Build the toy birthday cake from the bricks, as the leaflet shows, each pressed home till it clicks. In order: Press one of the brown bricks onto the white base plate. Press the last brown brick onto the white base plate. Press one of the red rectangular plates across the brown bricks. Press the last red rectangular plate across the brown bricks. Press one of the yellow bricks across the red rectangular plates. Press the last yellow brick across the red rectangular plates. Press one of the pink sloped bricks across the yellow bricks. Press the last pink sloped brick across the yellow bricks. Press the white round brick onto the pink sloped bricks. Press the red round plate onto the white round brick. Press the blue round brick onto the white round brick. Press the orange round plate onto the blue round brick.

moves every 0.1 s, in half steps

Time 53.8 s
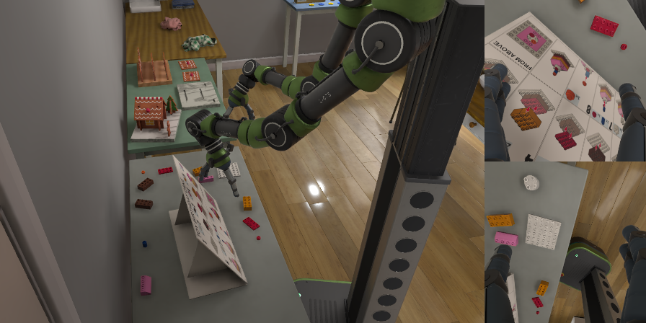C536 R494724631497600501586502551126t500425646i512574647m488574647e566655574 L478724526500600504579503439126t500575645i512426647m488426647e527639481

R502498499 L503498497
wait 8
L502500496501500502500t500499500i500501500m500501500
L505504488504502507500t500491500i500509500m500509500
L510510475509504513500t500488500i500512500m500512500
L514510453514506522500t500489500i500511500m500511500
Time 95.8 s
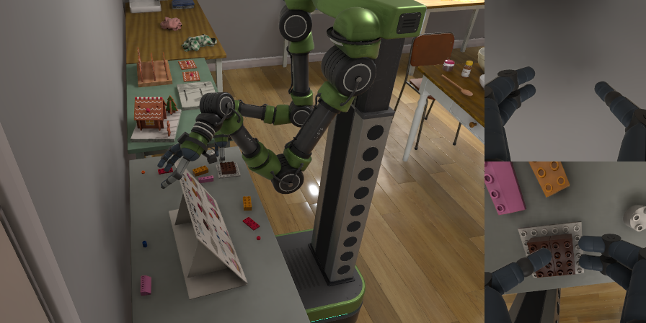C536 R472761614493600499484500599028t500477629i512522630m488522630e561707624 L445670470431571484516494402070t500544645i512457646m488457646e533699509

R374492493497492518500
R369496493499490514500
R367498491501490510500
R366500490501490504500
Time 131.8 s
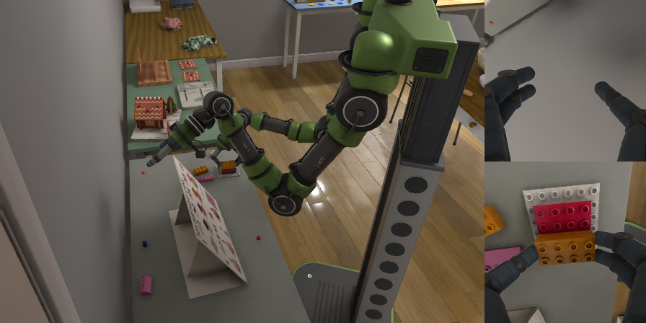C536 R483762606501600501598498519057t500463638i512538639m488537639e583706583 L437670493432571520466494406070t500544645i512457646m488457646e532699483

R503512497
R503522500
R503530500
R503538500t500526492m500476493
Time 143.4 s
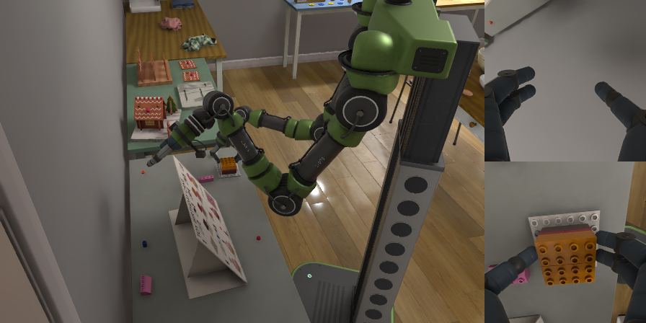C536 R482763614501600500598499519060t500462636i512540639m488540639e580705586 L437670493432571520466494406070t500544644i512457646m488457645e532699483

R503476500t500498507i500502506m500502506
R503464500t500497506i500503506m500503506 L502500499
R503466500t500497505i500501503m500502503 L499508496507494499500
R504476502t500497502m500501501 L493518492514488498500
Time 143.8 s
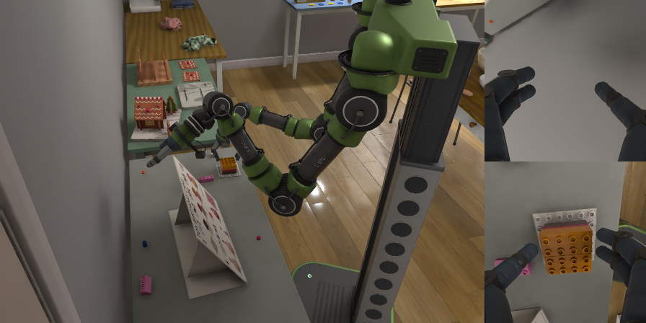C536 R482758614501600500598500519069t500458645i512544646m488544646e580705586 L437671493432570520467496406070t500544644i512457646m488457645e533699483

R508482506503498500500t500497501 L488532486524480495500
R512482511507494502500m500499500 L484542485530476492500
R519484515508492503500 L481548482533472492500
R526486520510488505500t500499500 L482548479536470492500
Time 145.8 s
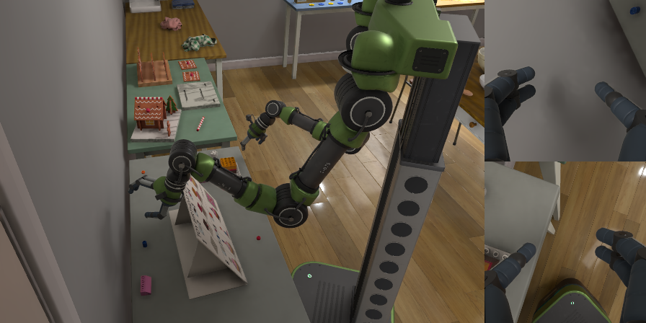C536 R510757638481590540580491559071t500456645i512544646m488544646e605708576 L422703480422557525545579458070t500544644i512457646m488457645e533700472

R525514513510490496500 L496512493533470495500
R523516511509490498500 L499512493534470494500
R523516511509490498500 L499508493536470492500
R523516511509490498500 L500508494537470494500
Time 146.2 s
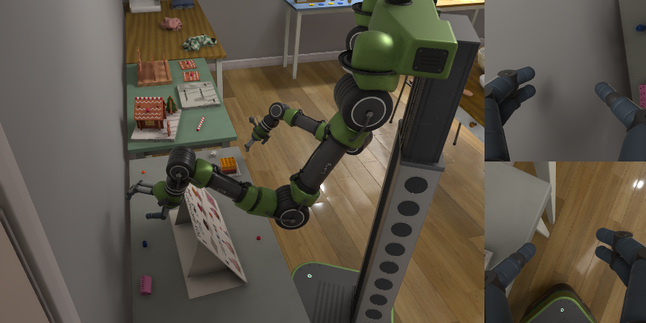C536 R514760641480587545576485564071t500456645i512544646m488544646e607708574 L421706479419555521554583489070t500544644i512457646m488457645e534700471

R523516511509490498500 L502504493536472492500
R522518510507490496500 L503504492536472492500
R523518511507490496500 L505502490536472490500
R525518513509488495500 L505502490536472490500
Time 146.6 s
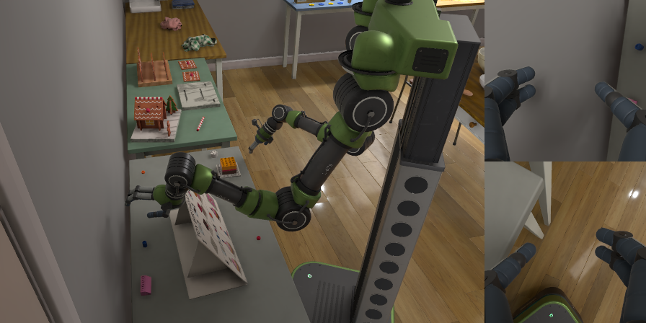C536 R518763643478585547571481568071t500456645i512544646m488544646e608708573 L422707477419555519558580517070t500544644i512457646m488457645e534701469

R525516513510488496500 L505500490538474488500
R525516513510488496500 L506500489536474487500
R526518514510488496500 L507500486536474487500
R527518513510488496500 L507502486535474485500
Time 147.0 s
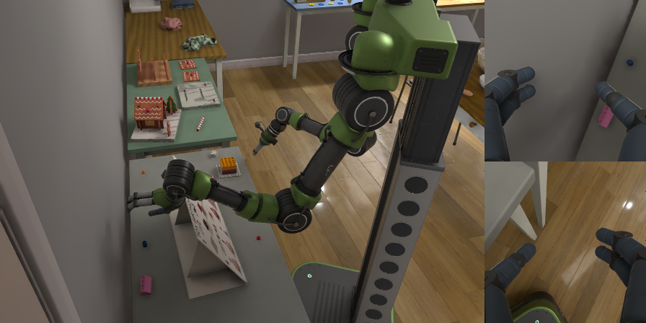C536 R522767645477583551565475572071t500456645i512544646m488544646e609708571 L422707475420557518559568543070t500544644i512457646m488457645e534700467

R527518513509488495500 L508502485536476484500
R526518514509488495500 L508504485536476484500
R526518514509488495500 L508506482536476484500
R526518514510488496500 L507508483536476484500
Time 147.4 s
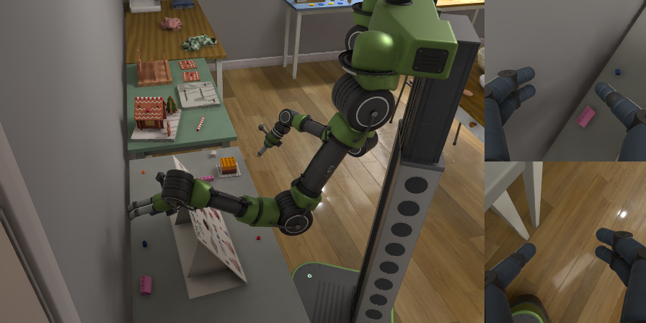C536 R526770648475581553559469575071t500456645i512544646m488544646e610708570 L423708472423561520557550565070t500544644i512457646m488457645e534700465

R526516514510488496500 L508510482537476481500
R526516514509488495500 L510512481537476481500
R525518513509488495500 L507514478537476481500
R525518513509488495500 L507516478537478481500
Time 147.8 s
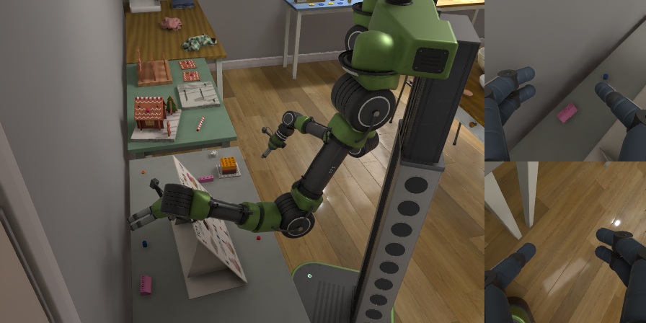C536 R531773650473578556552463577071t500456645i512544646m488544646e610707568 L425711469427565523550527582070t500544644i512457646m488457645e535700462

R525518513509490495500 L507520475537478481500
R525518513509490495500 L507524475537478481500
R523518511509490495500 L507528475535478480500
R523518511508488493500 L504530475535478480500
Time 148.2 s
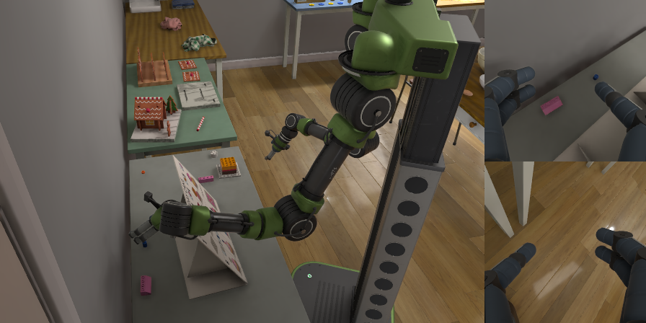C536 R534776652472576558547458578071t500456645i512544646m488544646e610707568 L426715465432568527542506591070t500544644i512457646m488457645e535700460

R522518513506490495500 L503532476535478480500
R522518513506490495500 L503536476537478481500
R522518513507490496500 L500542479537478481500
R522518513509490495500 L498544480537476481500
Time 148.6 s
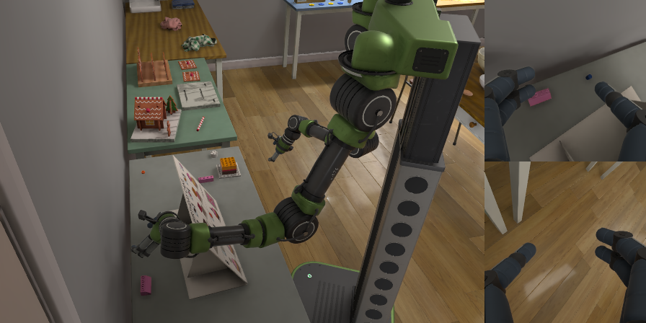C536 R538779655470575560539453579071t500456645i512544646m488544646e610707567 L426723461437569535527477594070t500544644i512457646m488457645e536700457

R522518510506490495500 L495548483535476482500
R522518510506490495500 L492552485536474484500
R521516511506490495500 L489558491536474487500
R521518511506490495500 L485560495536474487500
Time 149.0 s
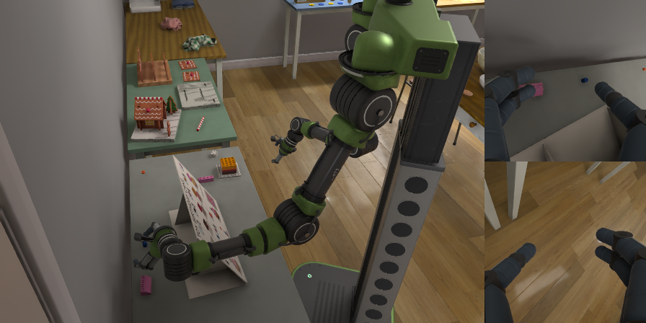C536 R541783657469573560533448579071t500456645i512544646m488544646e609707567 L424732459437567541509455589070t500544644i512457646m488457645e536700456

R522518513506490495500 L483564499535472488500
R522518513506490495500 L479566503535472491500
R521516511507490496500 L478566508532472494500
R519514510507492496500 L476560513530474495500
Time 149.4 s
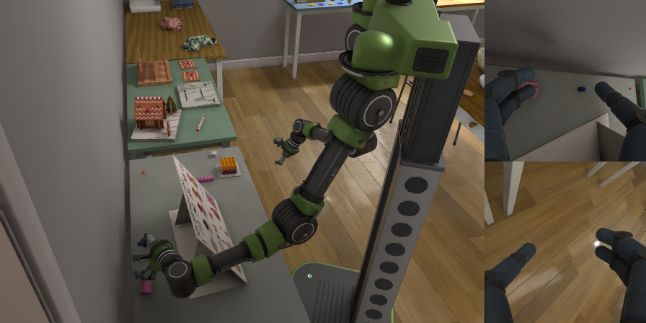C536 R545786659467572561526444579071t500456645i512544646m488544646e608708568 L419744459434562543492437577070t500544644i512457646m488457645e535699455

R515510508505494496500 L479552513524478497500
R512508505503496497500 L482542510520482498500
R507504505 L491526508
R504502502
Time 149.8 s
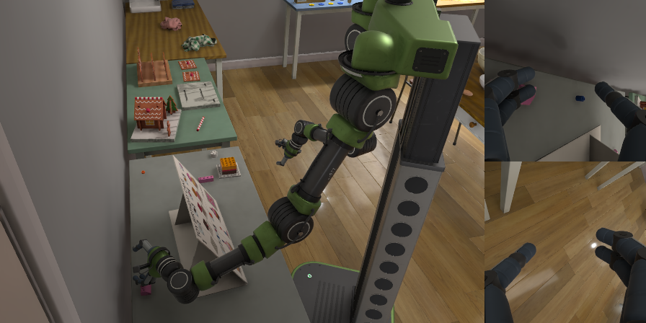C536 R546787660466571562523443578071t500456645i512544646m488544646e608708568 L416751461431558544484429569070t500544644i512457646m488457645e532698455

hold
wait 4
R501502502 L501496502
hold
hold
